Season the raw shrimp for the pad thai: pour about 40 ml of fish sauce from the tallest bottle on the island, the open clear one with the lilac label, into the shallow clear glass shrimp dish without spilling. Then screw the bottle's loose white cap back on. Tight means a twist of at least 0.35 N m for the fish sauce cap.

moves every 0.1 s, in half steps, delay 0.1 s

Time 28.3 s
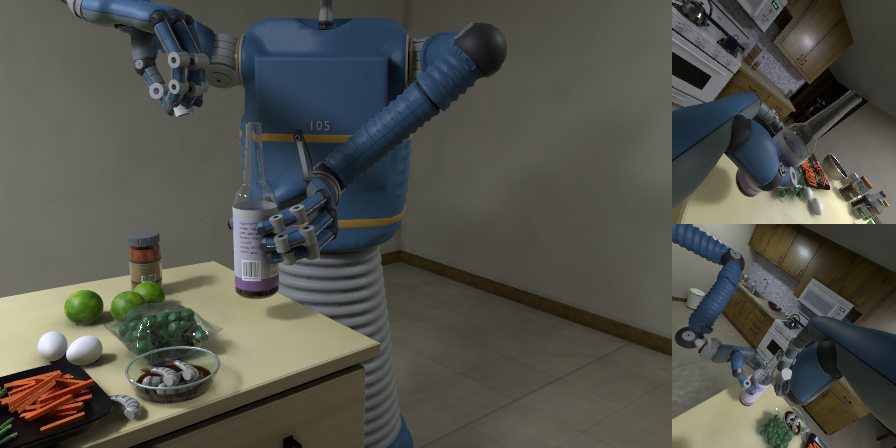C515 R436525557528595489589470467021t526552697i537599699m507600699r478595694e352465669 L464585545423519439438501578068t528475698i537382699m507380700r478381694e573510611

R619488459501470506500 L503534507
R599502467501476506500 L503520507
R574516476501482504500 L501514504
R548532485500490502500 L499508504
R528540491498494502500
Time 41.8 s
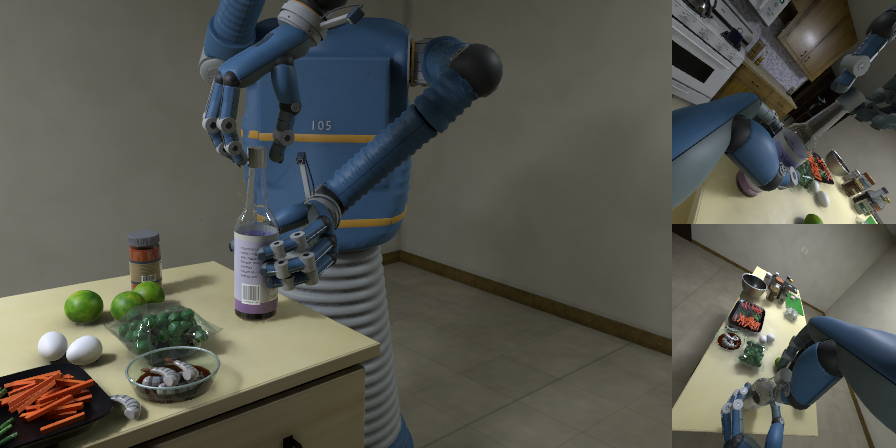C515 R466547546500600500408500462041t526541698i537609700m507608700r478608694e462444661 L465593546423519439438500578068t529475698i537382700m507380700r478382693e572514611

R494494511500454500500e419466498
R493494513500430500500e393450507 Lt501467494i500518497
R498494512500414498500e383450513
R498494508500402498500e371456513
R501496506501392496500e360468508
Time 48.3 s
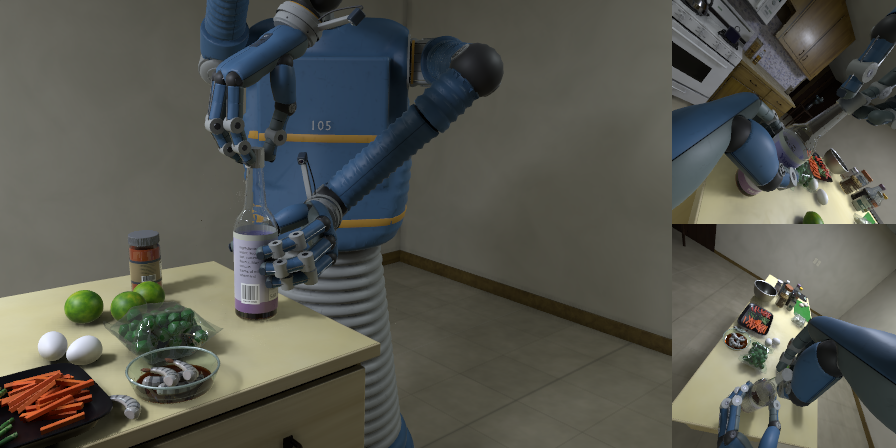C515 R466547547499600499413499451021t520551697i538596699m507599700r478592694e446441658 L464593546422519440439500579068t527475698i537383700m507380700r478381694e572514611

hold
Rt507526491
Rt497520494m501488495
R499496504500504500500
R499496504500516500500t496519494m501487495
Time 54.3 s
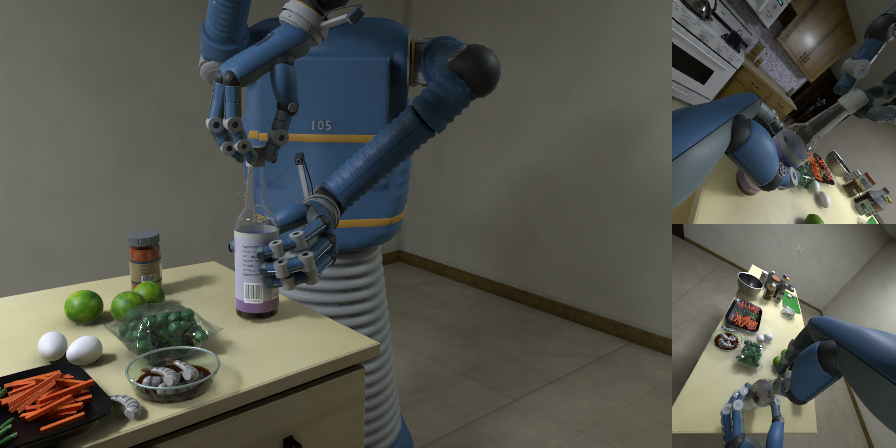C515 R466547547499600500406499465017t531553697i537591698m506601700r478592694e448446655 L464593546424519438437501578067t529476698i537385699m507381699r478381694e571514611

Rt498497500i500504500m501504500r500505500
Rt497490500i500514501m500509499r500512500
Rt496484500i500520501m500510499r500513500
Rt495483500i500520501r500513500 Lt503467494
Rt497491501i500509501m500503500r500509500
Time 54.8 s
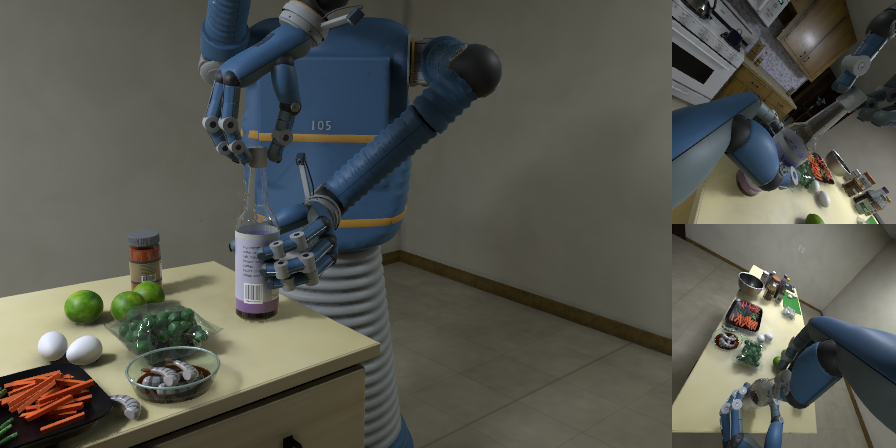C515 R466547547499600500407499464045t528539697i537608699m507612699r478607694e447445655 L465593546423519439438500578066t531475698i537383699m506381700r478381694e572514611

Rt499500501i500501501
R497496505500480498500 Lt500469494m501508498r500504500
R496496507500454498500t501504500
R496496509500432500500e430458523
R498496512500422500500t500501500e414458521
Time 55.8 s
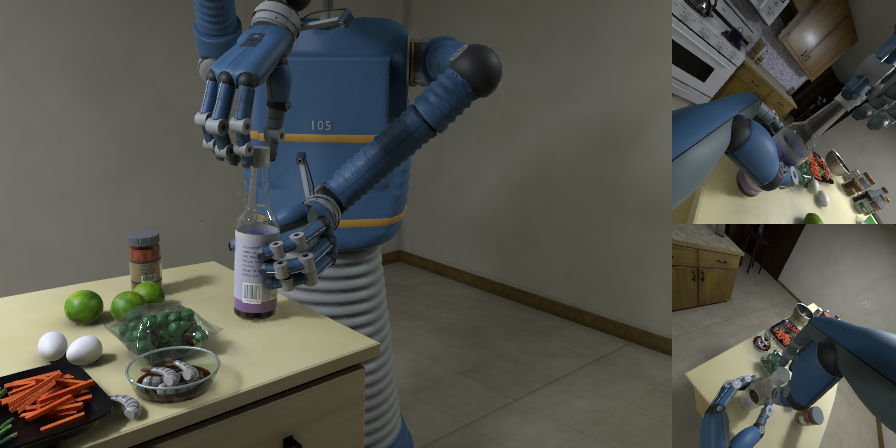C515 R465547548499600500453499412050t526537698i537613700m507613699r478613694e425432664 L464593546423519439438499578066t531475698i537384699m507381700r478381694e572514611

R501496504
hold
hold
Lt498469494
hold
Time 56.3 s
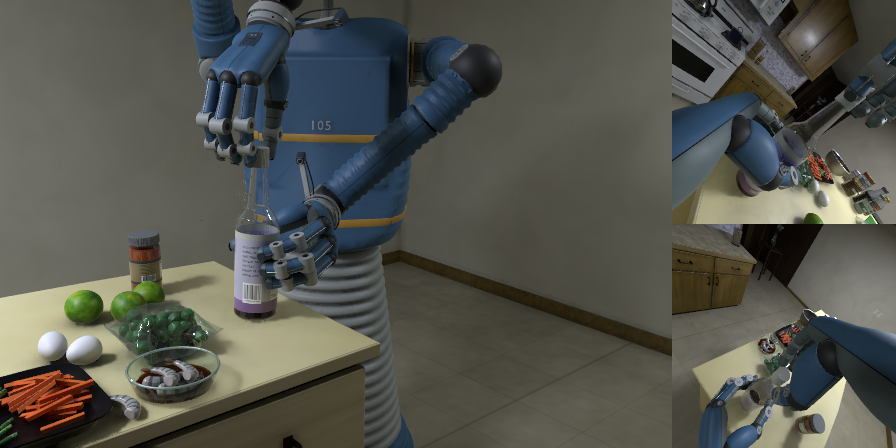C515 R465547548499600500455500411050t526537698i537613700m507613699r478613694e424432664 L464593546423519439438499578066t530475698i537384699m507381700r478381694e572514611

R496498501
hold
R496498501
hold
hold
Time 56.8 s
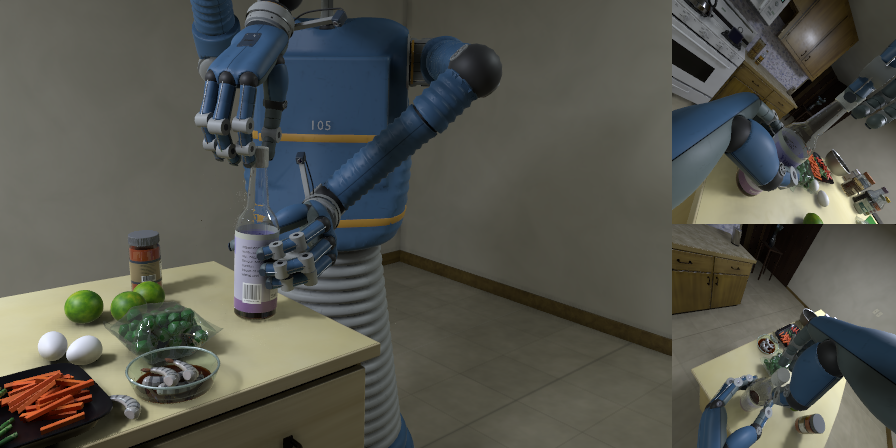C515 R465547548499600500455500411050t526537698i537613700m507613699r478613694e424432664 L464593546423519439438499578066t530475698i537384699m507381700r478381694e572514611

Lt497469494
hold
hold
hold
hold
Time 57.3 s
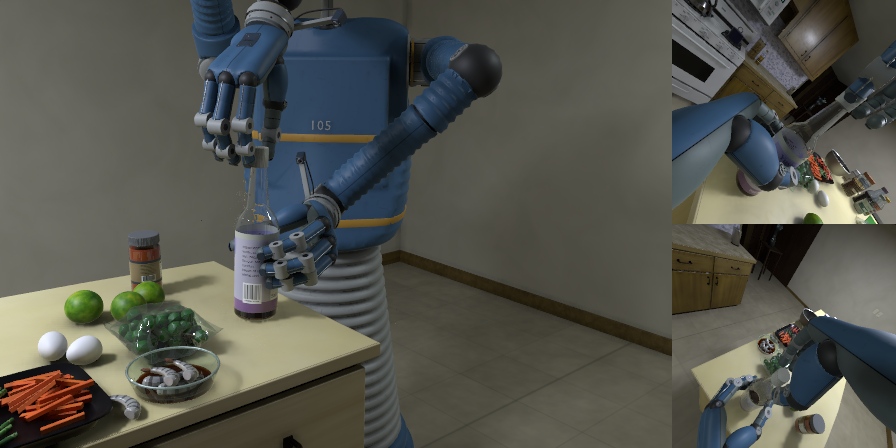C515 R465547548499600500455500411050t526537698i537613700m507613699r478613694e424432664 L464593546423519439438499578066t529475698i537384699m507381700r478381694e572514611

hold
hold
hold
hold
hold
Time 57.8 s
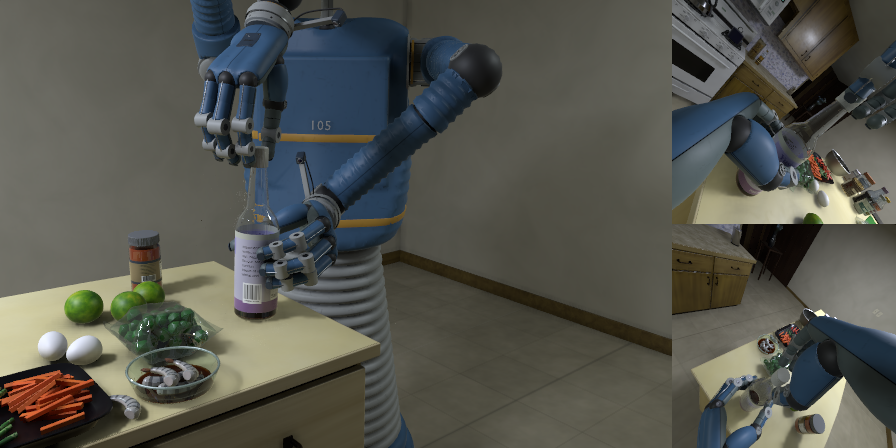C515 R465547548499600500455500411050t526537698i537613700m507613699r478613694e424432664 L464593546423519439438499578066t529475698i537384699m507381700r478381694e572514611

hold
hold
R507498506t500501500i500499500r500497500
R513498507t500506499i500496499m500499500r500494500 Lt496469494
Rt500503500i500496500m500497500r500497500
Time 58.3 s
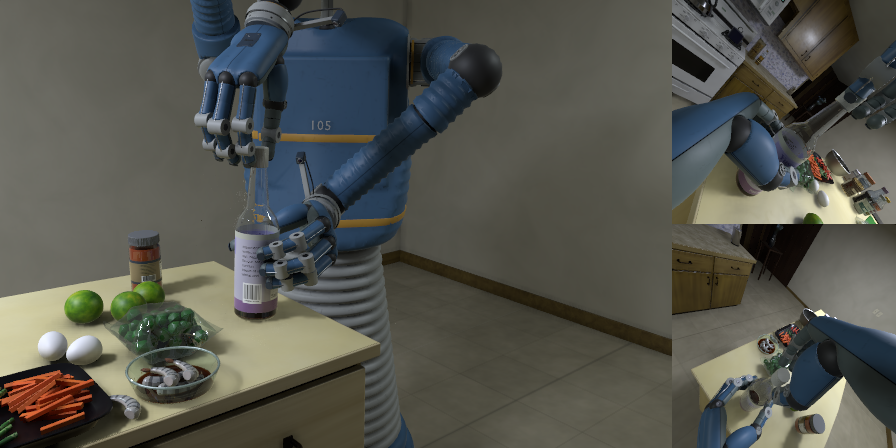C515 R465547548500600500455500411049t527537698i537612700m507613699r478612694e424432664 L464593546423519439438499578066t529475698i537384699m507381700r478381694e572514611

R507496504t500505500i500495500m500496500r500495500
Rm500496500r500495500
Rt500504500i500495500m500496500
Rt500504500i500495500m500496500r500495500
Rt500504500i500495500m500496500r500495500
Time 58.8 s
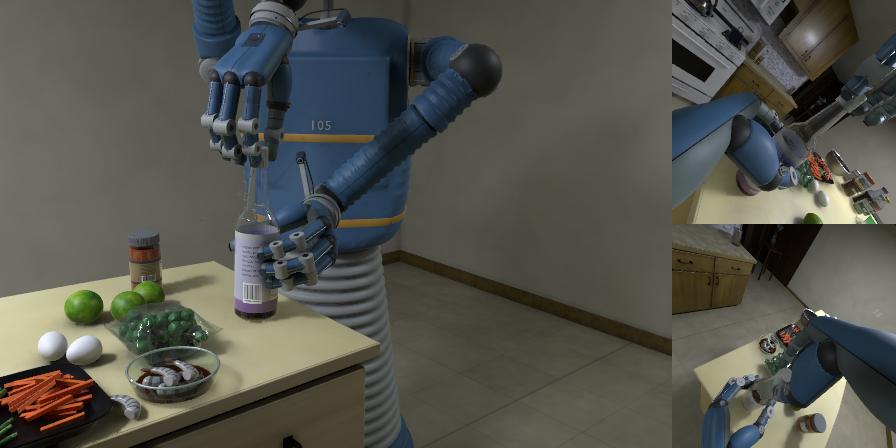C515 R467547548499600500455500411038t527543698i537606700m507608699r478605694e425432664 L464593546423519439438499578066t529475698i537384699m507381700r478381694e572514611

Rt500504500i500495500m500496500r500495500
Rt500504500i500495500m500496500r500495500
Rt499504500i500499500m500496500r500495500
Rt499499500m500496500r500495500
Rm500496501r500495500
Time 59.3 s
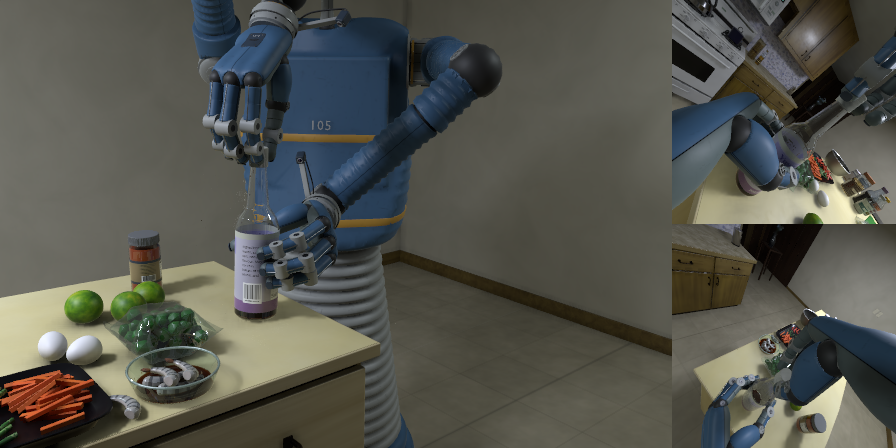C515 R467547548499600500455500411027t527548698i537601700m507601699r478596694e425432664 L464593546423519439438499578066t529475698i537384699m507381700r478381694e572514611

Rm500496501r500495500
Rm500495500r500495500
Rt500505499i500497499m500498499r500501500
Rt501514497i500492498m500497498
Rt501516496i500492498m500496498
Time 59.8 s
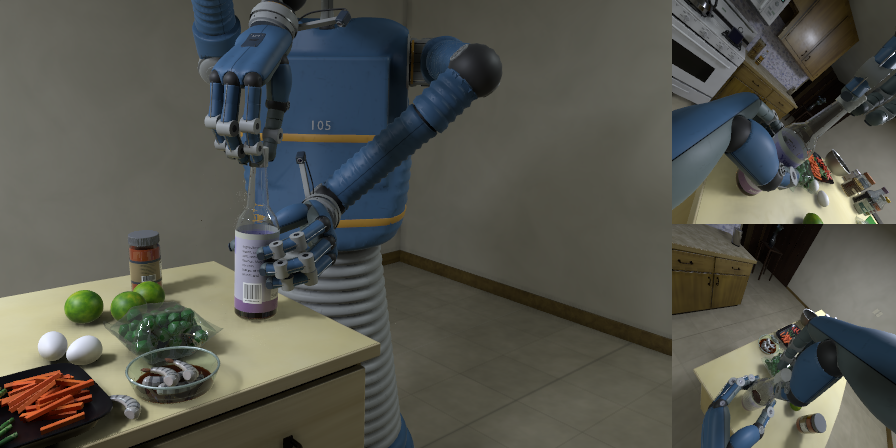C515 R467547548499600500455500411026t526547698i537601700m507597700r478590694e425432664 L464593546423519439438499578066t529475698i537384699m507381700r478381694e572514611

R499496504t502517495i500490497m501495497
Rt502519494i499488496m501493497
Rt502520494
Ri499487496
hold
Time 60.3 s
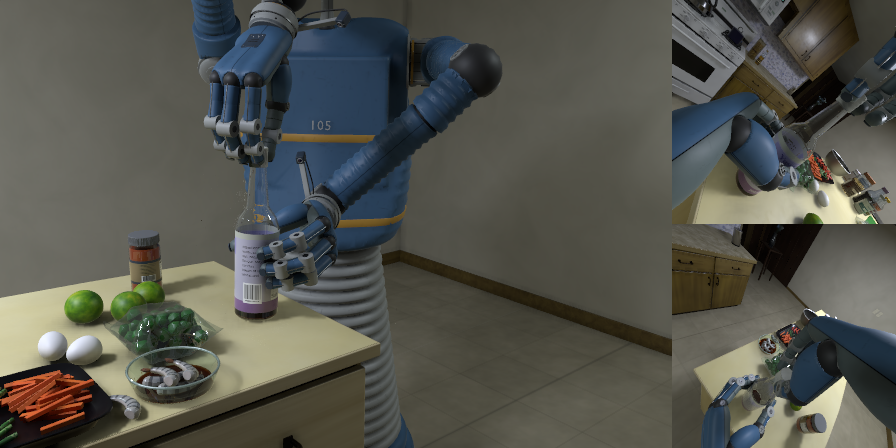C515 R467547548499600500455499411022t527550697i537599699m507597699r478593694e425432664 L464593546423519439438499578066t529475698i537384699m507381700r478381694e572514611

hold
Lt496468494
hold
R499494504
hold
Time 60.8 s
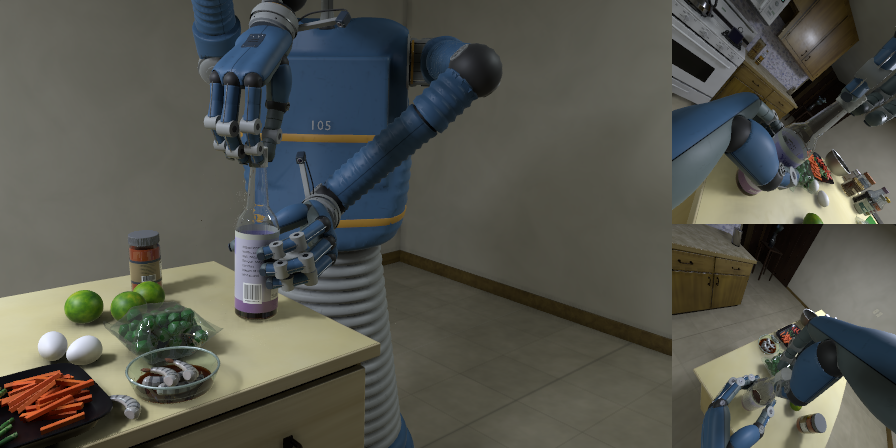C515 R467547548499600500455499411022t527550697i537599699m507597699r478593694e425432664 L465593546423519439438499578066t528475698i537384699m507381700r478381694e572514611

hold
R499494504500504500500
R500494502500528500500e532526474
R502494502500552500500
R504494503500548500500t502522494i499487496m500492497
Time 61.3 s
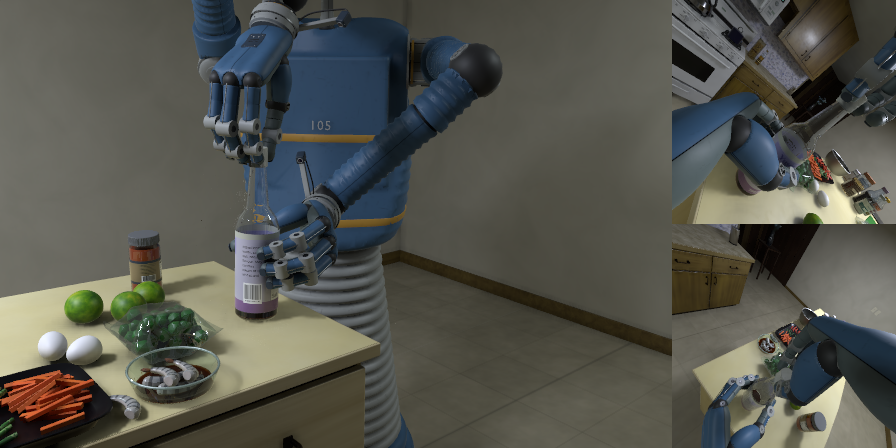C515 R467547548500600500451500413022t526550697i537599699m507598699r478593694e427432664 L464593546423519439438499578066t528475698i537384699m507381700r478380694e572514611

R504494503500530500500t505525493i499486496m500490497
R501492504t508528492i499485495m500488496
Rt509525493i499487496m501489496
Rt510528491i499485495m501488495
R497494504t510529491
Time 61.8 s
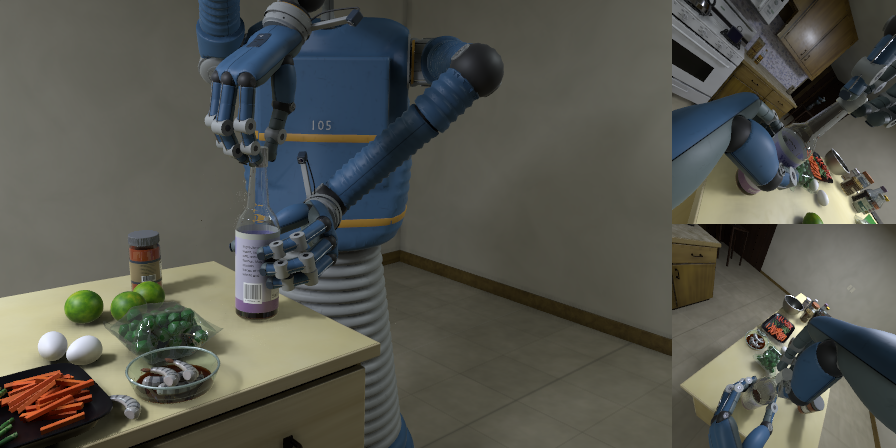C515 R467547548500600500434500425022t521551697i537598699m507599700r478593694e434434662 L465593546422519440439499579067t528475698i537384699m507380700r478380694e572514611

hold
R499494504500506500500t511529491
R499494504500516500500
R499494504500520500500
hold
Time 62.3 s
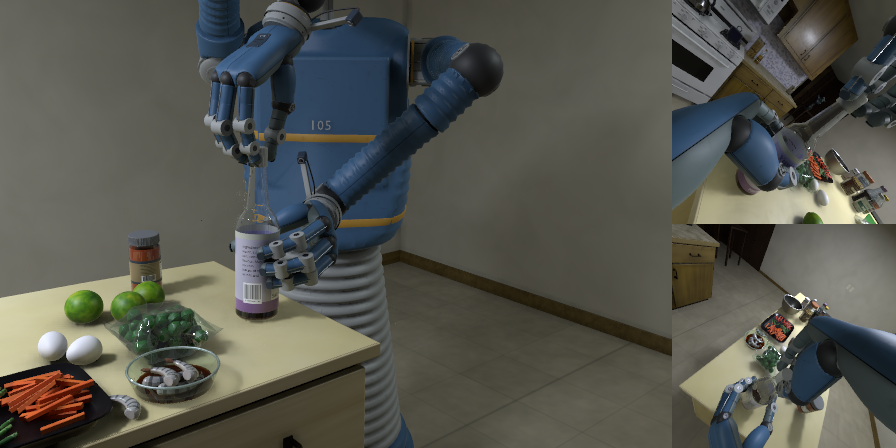C515 R467547548500600499432499427021t522551697i538598699m507599700r478593694e435435662 L465593546422519440439499579067t527474698i537384699m507380700r478380694e572514611

Rt513529491 L500496502498498500500
hold
R497494504
hold
Rt514530490m501487495
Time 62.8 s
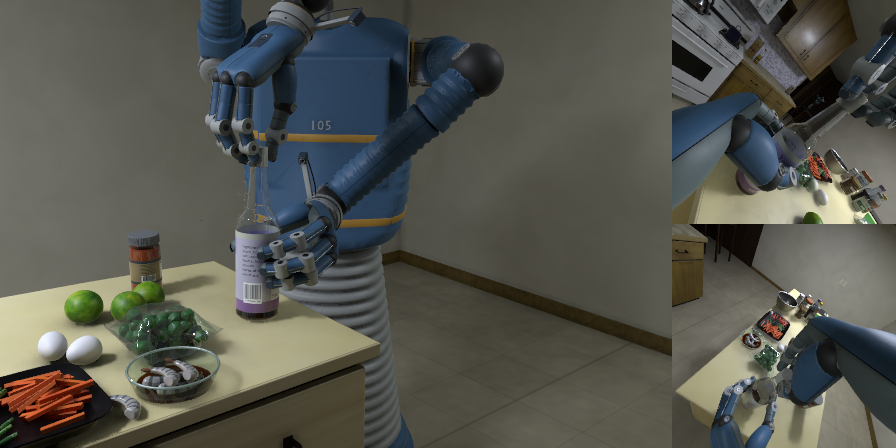C515 R467547548499600499428499430021t521551697i538597699m507599700r478593694e437435661 L465593546422518440439500579067t527474698i537384699m507380700r478380694e573514611

hold
Rt507515496i499492497m500493497 L498498502t499484498i500508499m501505499r500503499
Rt499500500i500499500m499500500 Lt500501500i500501500m500501500r500501500
Rt500498500i500502500m500501500r500502500 Lt500502500i500499500m500499500r500499500
Rt500498500i500503500m500503500r500503500 L497498504t500502500i500497500m500497500r500497500
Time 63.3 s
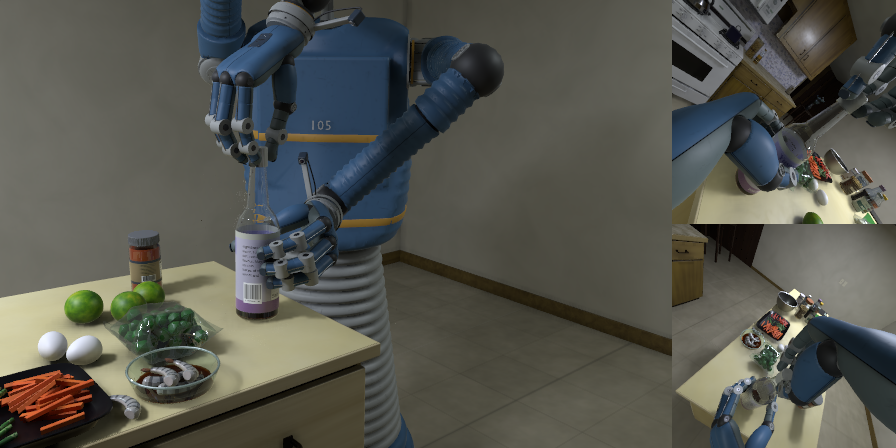C515 R467547548500600499428499430023t521550697i538598699m507600700r478593694e437435661 L465593546422518440439500579068t527476698i537383700m507380700r478379694e572514611

Rt501497500i500504500m500503500r500505500 Lt500502500i500496500m500496500r500495500
Rt502493500i500508500m500508499r500512500 Lt500506500i500489500m500491500r500491500
Rt503491500i499511500m500509499r500513500 Lt499509500i500487500m500489500r500489500
Rt504493500r500512500 Lt499505500m500492499r500492500
Rm500502500 Lt499501500
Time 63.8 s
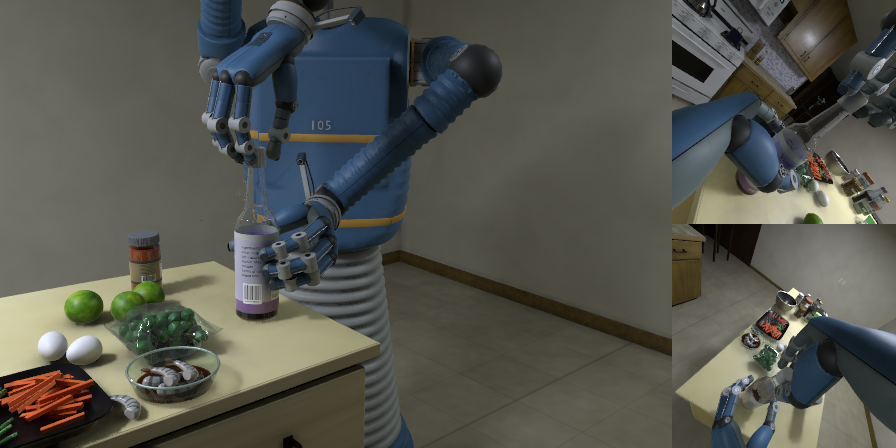C515 R467547548500600500427499431043t523541697i537609699m507610700r478607694e438436661 L465593546423518439438500578089t527484698i537370700m507369700r478368694e572514611

hold
R497490504t501492501i500508501m501507500r500509500 Lt500506500i500492500m500493500r500493500
R497480504t501488501i500512501m501512500r500512500 Lt500514500i500485500m500485500r500485500
R497456504t501489500i500511500e489506492 L503496507i500486500
R495430505500498500500i500505500m500505500e485496501 L512496513
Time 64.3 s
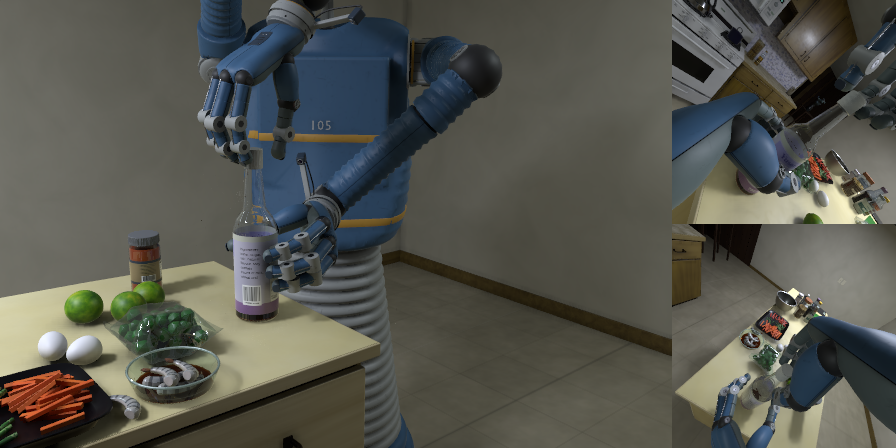C515 R467546548500600500427499431060t526533698i537619700m507618700r478618694e438435661 L465593546423518439438500578104t526490698i537360700m507360699r478359694e572514611

R484414511495492503500e478480518 L531496527
R463418519488482510500i500499500e469460541 L552496543
R447438528481472513500 L573490562
R438458532478468516500 L586478570
R434472534476466516500 L586464570
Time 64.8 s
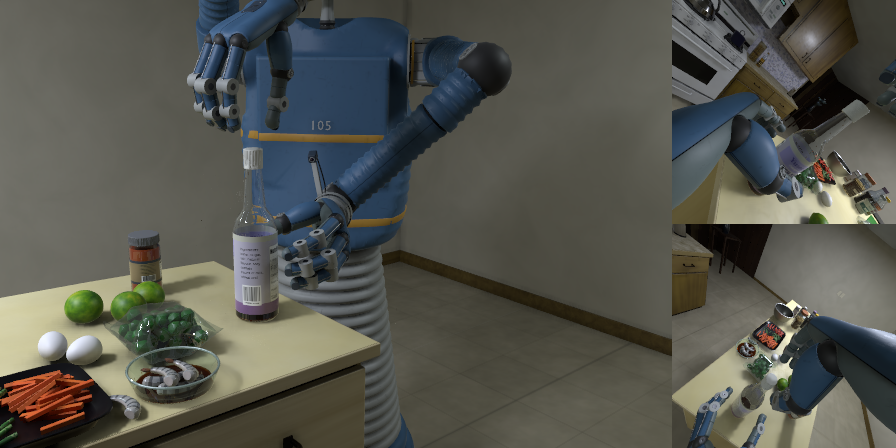C515 R461531550494599491436490424070t526527698i537623700m507623700r478623694e431424674 L474592554423519439438500578120t526498698i537352700m507352699r478352694e581512612

R434478534478466516500e471456563 L579452565
R436482532479468514500e474464558 L565452552
R441484531481472513500e480470551 L545460538
R450488527485476511500 L526474522
R463490519490484508500 L510486510
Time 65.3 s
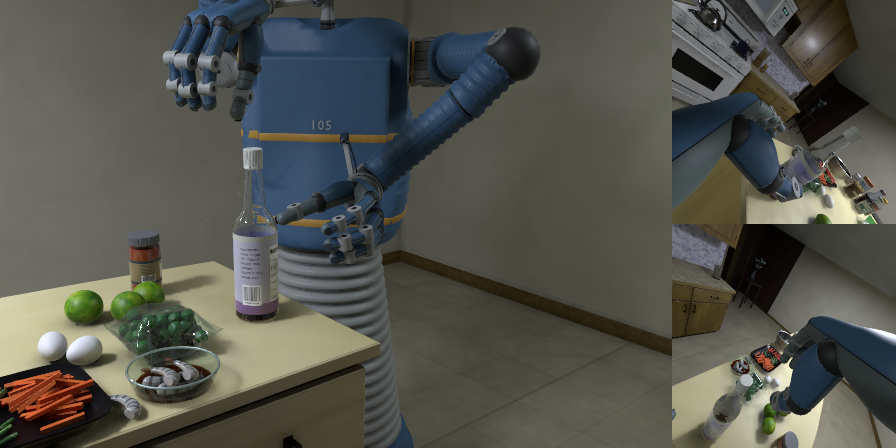C515 R448526555488595472459470414070t526527698i537623700m507623700r478623694e426414690 L489584566423519439438500578120t526498698i537352700m507352699r478351694e593505614

R477494514495490505500
hold
hold
R497496504
hold
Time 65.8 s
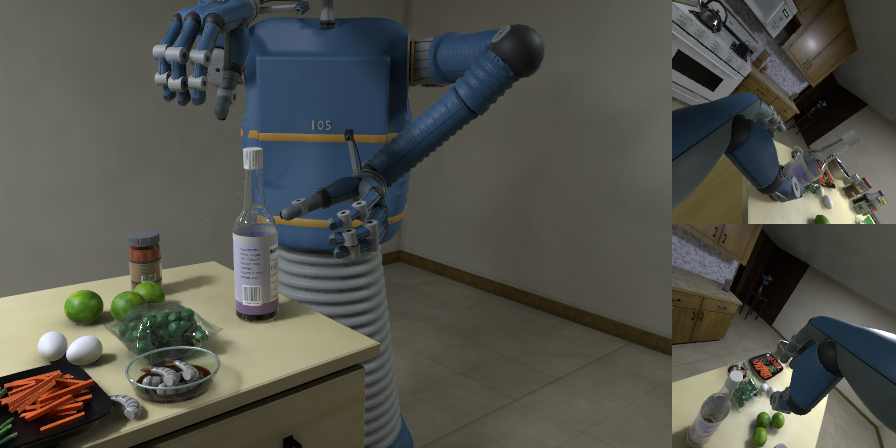C515 R444526557488594468466466412070t526527698i537623700m507623700r478623694e425412693 L490583566423519439438500578120t526498698i537352700m507352699r478351694e594505615

hold
hold
hold
R497500504
hold
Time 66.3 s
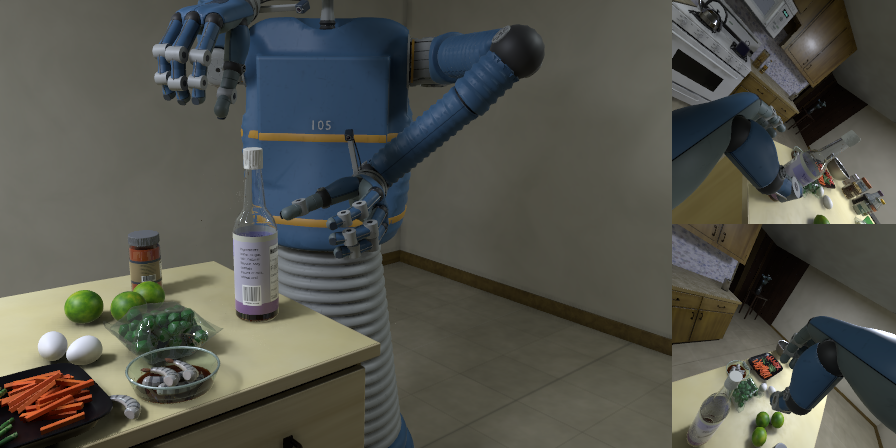C515 R444526557487594468466466412070t526527698i537623700m507623700r478623694e425412693 L490583566423518439438500578120t526498698i537352700m507352699r478351694e594505615

hold
R497498504
hold
hold
hold
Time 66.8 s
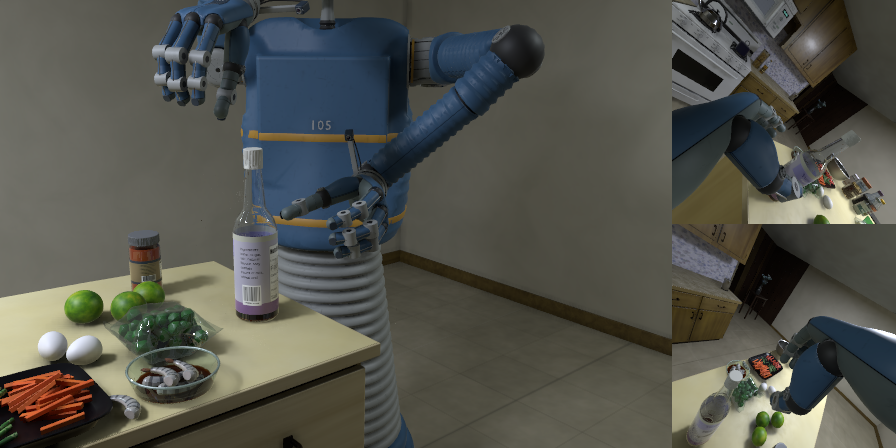C515 R444526557487594469466466412070t526527698i537623700m507623700r478623694e425412693 L490583566423518439438500578120t526498698i537352700m507352699r478351694e594505615

hold
hold
hold
hold
hold
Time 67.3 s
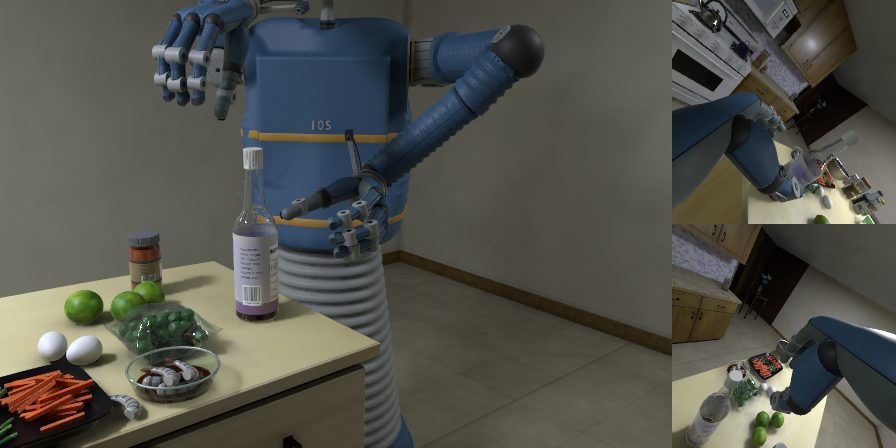C515 R443526557487594469466466412070t526527698i537623700m507623700r478623694e425412693 L490583566423518439438500578120t526498698i537352700m507352699r478351694e594505615

hold
hold
hold
hold
hold
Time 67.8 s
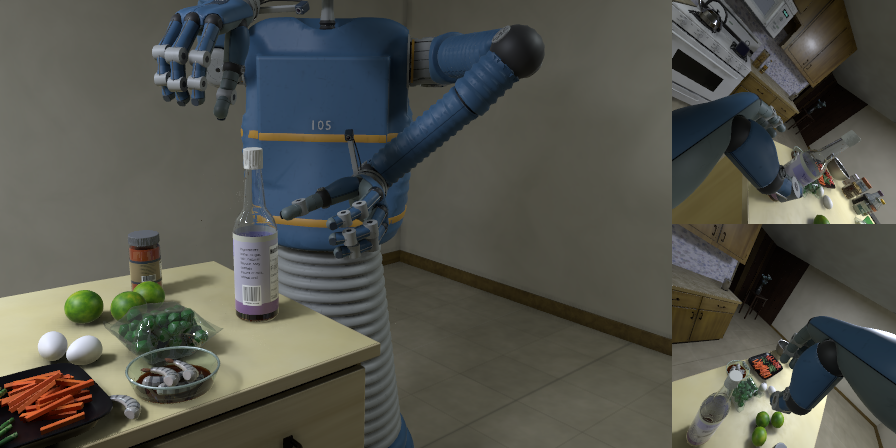C515 R443526557487594469466466412070t526527698i537623700m507623700r478623694e425412693 L490583566423518439438500578120t526498698i537352700m507352699r478351694e594505615

hold
hold
hold
hold
hold
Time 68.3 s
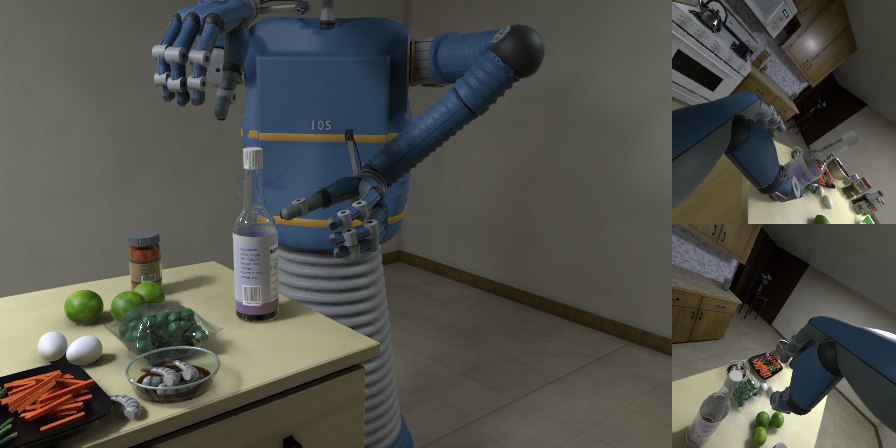C515 R443526557487594469466466412070t526527698i537623700m507623700r478623694e425412693 L490583566423518439438500578120t526498698i537352700m507352699r478351694e594505615

hold
hold
hold
hold
hold
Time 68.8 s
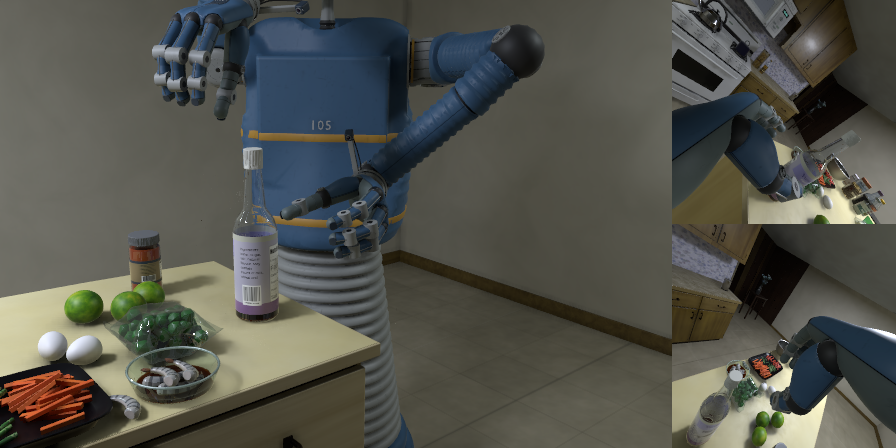C515 R443526557487594469466466412070t526527698i537623700m507623700r478623694e425412693 L490583566423518439438500578120t526498698i537352700m507352699r478351694e594505615

done
